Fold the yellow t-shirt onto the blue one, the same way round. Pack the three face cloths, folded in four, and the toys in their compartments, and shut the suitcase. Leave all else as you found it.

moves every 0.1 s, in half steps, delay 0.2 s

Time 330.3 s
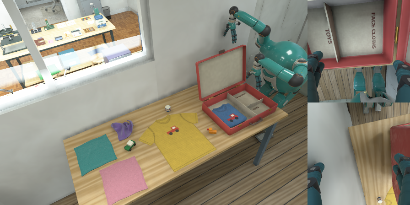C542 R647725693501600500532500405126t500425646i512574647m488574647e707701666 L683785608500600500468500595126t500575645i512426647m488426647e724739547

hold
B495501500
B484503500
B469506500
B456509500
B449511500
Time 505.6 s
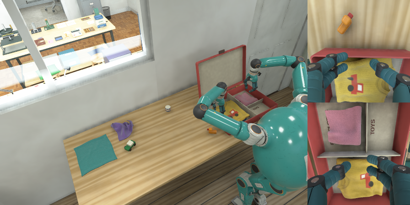C542 R664780580501600500549500413029t500477646i512523647m488522647e738725580 L593792536500600500457500590040t500529645i512472647m488472646e548730478

B500518500
B500520500
B500521500
B501522500
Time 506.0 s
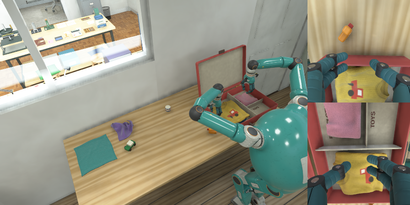C542 R656780576501600500549500413029t500477646i512523647m488522647e729725575 L585792532500600500457500590040t500529645i512472647m488472646e539730473

B501523500
B500524500
B500525500
B500526500
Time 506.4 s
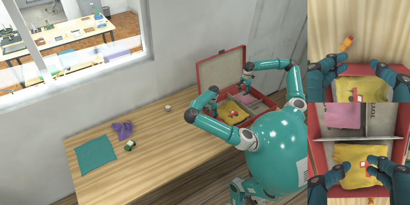C542 R647780571501600500549500413029t500477646i512523647m488522647e720725570 L576792528500600500457500590040t500529645i512472647m488472646e530730468

B501527500
R500500500 B501528500
B500529500
B500530500
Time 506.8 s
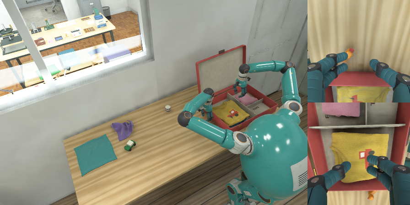C542 R638780566501600500549500413029t500477646i512523647m488522647e712725566 L568792523500600500457500590040t500529645i512472647m488472646e522730464

B500531500
B501531500
B501532500
B501533500
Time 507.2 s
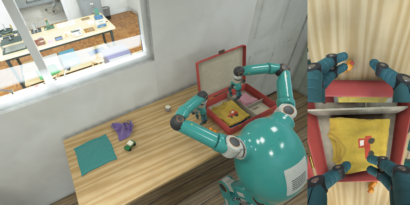C542 R625780559501600500549500413029t500477646i512523647m488522647e698725558 L554792515500600500457500590040t500529645i512472647m488472646e508730456

B500534500
B500535500
B500536500
B501536500
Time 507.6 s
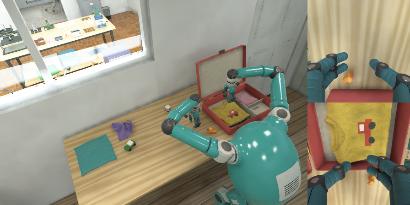C542 R614780553501600500549500413029t500477646i512523647m488522647e688725553 L543792509500600500457500590040t500529645i512472647m488472646e498730450

B501536500
B501537500
B500537500
B500538500
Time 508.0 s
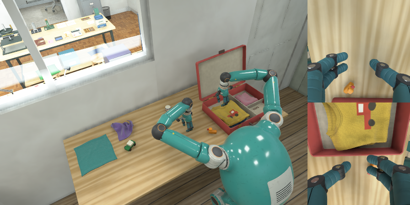C542 R599780545501600500549500413029t500477646i512523647m488522647e674725545 L529792502500600500457500590040t500529645i512472647m488472646e484730442

B500539500
B501539500
B501539500
B501539500
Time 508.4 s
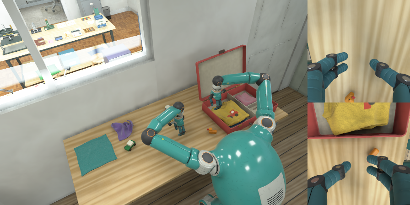C542 R585780536501600500549500413029t500477646i512523647m488522647e659725537 L514792493500600500457500590040t500529645i512472647m488472646e469730434

B500539500
B500540500
B501540500
B501540500
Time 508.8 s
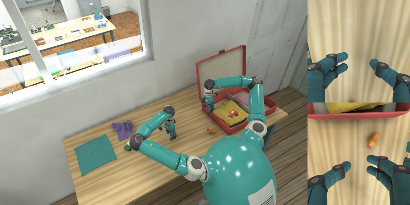C542 R569780528501600500549500413029t500477646i512523647m488522647e644725528 L499792485500600500457500590040t500529645i512472647m488472646e453730426

B501541500
B500541500
B500540500
B501540500
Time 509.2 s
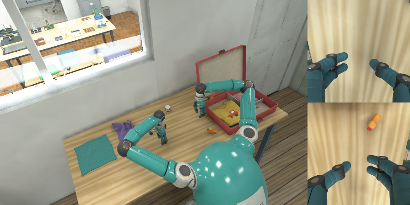C542 R553780520501600500549500413029t500477646i512523647m488522647e628725520 L483792476500600500457500590040t500529645i512472647m488472646e438730417

B501540500
B501541500
B500540501
B500540501
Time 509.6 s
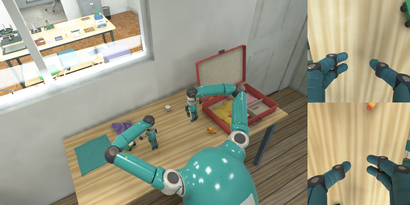C542 R538780511501600500549500413029t500477646i512523647m488522647e612725511 L467792468500600500457500590040t500529645i512472647m488472646e422730409

B501540500
B501539499
B501539500
B500539500
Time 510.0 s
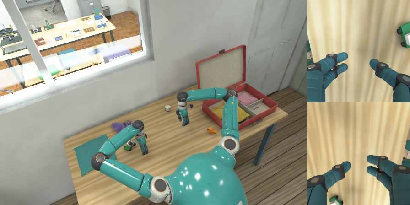C542 R522780502501600500549500413029t500477646i512523647m488522647e596725502 L451792459500600500456500590040t500529645i512472647m488472646e406730400

B500538500
B501537500
B501537500
B500537500
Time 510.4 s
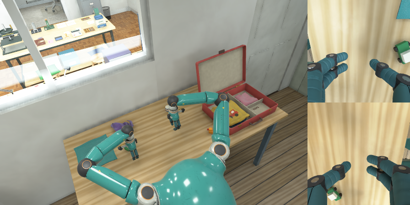C542 R506780494501600500549500413029t500477646i512523647m488522647e581725494 L436792450500600500457500590040t500529645i512472647m488472646e391730391

B500537500
B501536500
B501535500
B501534500
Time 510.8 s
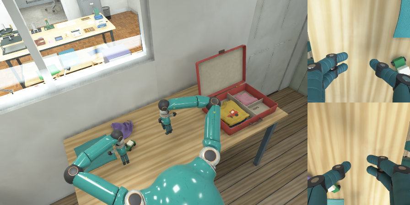C542 R492780486501600500549500413029t500477646i512523647m488522647e566725486 L421792442500600500457500590040t500529645i512472647m488472646e376730383

B500534500
B500533500
B500532500
B501531500
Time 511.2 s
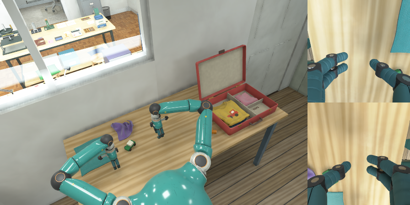C542 R478780479501600500549500413029t500477646i512523647m488522647e553725479 L408792435500600500457500590040t500529645i512472647m488472646e363730376

B501531500
B500530500
B500528500
B500527500
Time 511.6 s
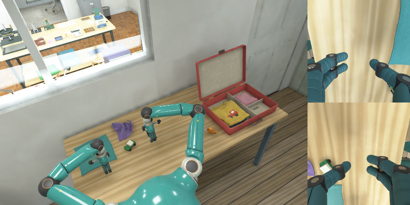C542 R466780472501600500549500413029t500477646i512523647m488522647e540725472 L396792428500600500457500590040t500529645i512472647m488472646e350730369

B501527500
B501526500
B500525500
B500524500
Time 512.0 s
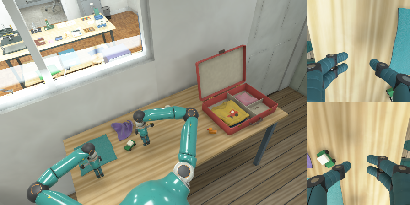C542 R454780465501600500549500413029t500477646i512523647m488522647e527725465 L383792422500600500457500590040t500529645i512472647m488472646e337730362

B500522500
B500521500
B501520500
B501519500
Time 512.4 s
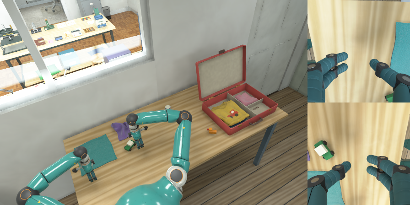C542 R446780460501600500549500413029t500477646i512523647m488522647e520725461 L375792417500600500457500590040t500529645i512472647m488472646e330730358

B500518500
B500517500
B500516500
B500515500
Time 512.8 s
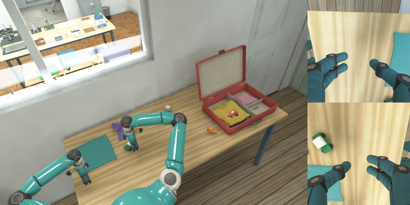C542 R437780456501600500549500413029t500477646i512523647m488522647e511725456 L367792413500600500457500590040t500529645i512472647m488472646e321730353

B500513500
B500512500
B500510500
B500509500
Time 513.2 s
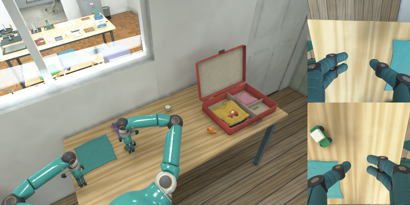C542 R432780453501600500549500413029t500477646i512523647m488522647e507725453 L362792410500600500457500590040t500529645i512472647m488472646e317730351

B501508500
B501507500
B500506500
B500504500
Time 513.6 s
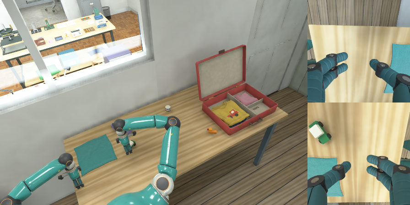C542 R429780451501600500549500413029t500477646i512523647m488522647e503725451 L358792408500600500457500590040t500529645i512472647m488472646e313730349

B500503500
hold
hold
hold
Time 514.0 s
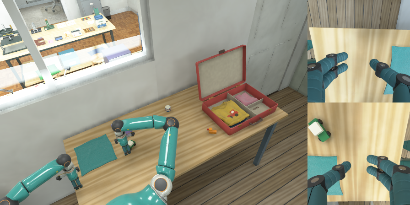C542 R427780450501600500549500413029t500477646i512523647m488522647e501725451 L357792407500600500457500590040t500529645i512472647m488472646e311730348

hold
B507501498
B519503495
B525504494
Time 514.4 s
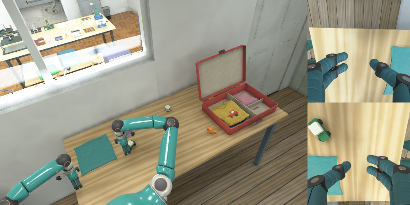C542 R427780450501600500549500413029t500477646i512523647m488522647e501725451 L357792407500600500457500590040t500529645i512472647m488472646e311730349

B521503496
hold
hold
hold
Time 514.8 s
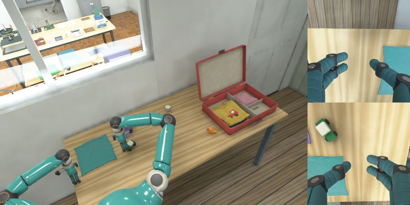C542 R422781459501600500547499412029t500477646i512523647m488522647e497725457 L351793417500600500458500591040t500529645i512472647m488472646e306730357

hold
hold
hold
hold
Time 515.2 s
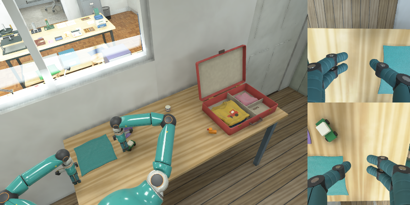C542 R423780457501600500547500412029t500477646i512523647m488522647e498725457 L352792415500600500458500591040t500529645i512472647m488472646e306730357

R479510517t500498500i500501500m500502500 L492502527t500503500i500497500m500497500
R456520539t500491500i500509500m500509500 L480508557500498500500t500504500i500496500
R447526549m500509500 L474512570i500497500m500497500
R449524549 L476510568500498500500
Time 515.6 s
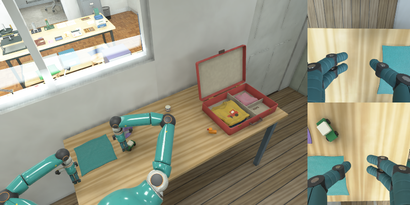C542 R422781459501600500547500412029t500476646i512523647m488523647e496726457 L352792417500600500458500591041t500530645i512471647m488471646e307731358

R451522543 L478506566500496500500
R451522543 L478506566
R449524545 L478508566502498502500
R449524547 L478508566502498502500
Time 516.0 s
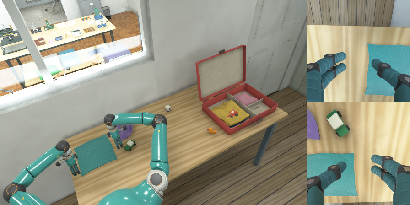C542 R410786469501600500547499412046t500468646i512532647m488531647e484729461 L346794432500600499456501590047t500533645i512469647m488469646e310734368

R449524545 L478508566e529508542
R451522545502498502500 L476508566502498500500e531506544
R451524545e440516496 L476506566502496500500
R451522545e435514492 L478506566
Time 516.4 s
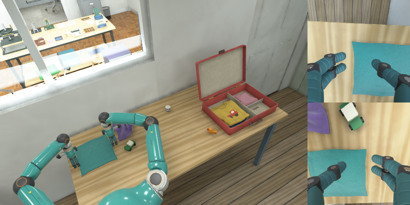C542 R398791479501600499548499412047t500468646i512532647m488532647e471734462 L341796447500600500455500589047t500533645i512469647m488469646e316737377

R449520545 L478508566500498502500
R453522541 L478510562500498502500
R472512526 L486504539
hold
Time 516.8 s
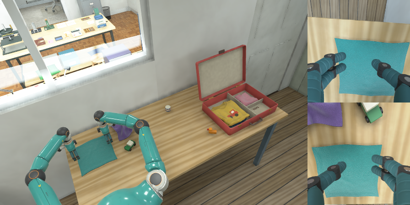C542 R387797489501600500548499412047t500468646i512532647m488532647e456738460 L336798462500600499453501588047t500533645i512469647m488468646e325740388

hold
hold
R496524506 L498524506
R493550510 L495548510500498500500
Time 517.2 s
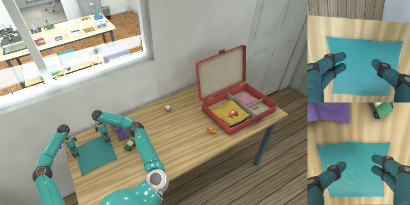C542 R384798492500600500548500412047t500468646i512532647m488532647e450741458 L334798467500600500452500588047t500533645i512469647m488468646e330742392

R493562510 L495560510
R495556510 L495556510
R495556508 L497556510
R495556508 L497556510
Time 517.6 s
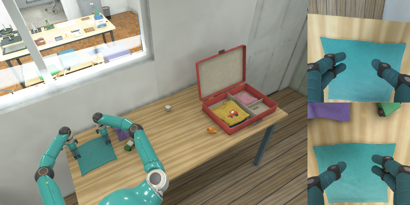C542 R382807494500600500548500412047t500468646i512532647m488532647e448745459 L334807468500600500452500587047t500533645i512469647m488468646e330747394

R495558510 L495556510
R495554508 L497552510
R496530504 L498532506
R498510502
